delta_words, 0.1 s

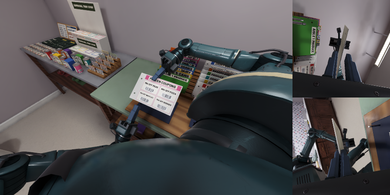R 40 299 382, -70 47 -54, 25 87 43, 2. L -44 383 270, 42 -50 75, -24 -86 -44, 17. Base. Head -35 49. Camera 514, 0 75 66, 100 0 0

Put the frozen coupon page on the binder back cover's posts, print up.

R right 1 close 2 L right 1 up 1 away 1
